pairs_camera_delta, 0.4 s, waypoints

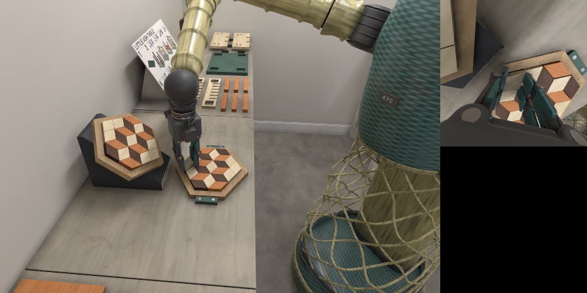R -97 37 866, -1 80 60, 91 -25 34, 30. Base. Camera 584, 0 -81 -58

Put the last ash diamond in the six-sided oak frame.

position x=+0 y=+2 z=+2 rotation rx=+0.0 ry=+0.0 rz=-0.1 grip=+15 | base forward=+0 left=+0 turn_left=+0.0
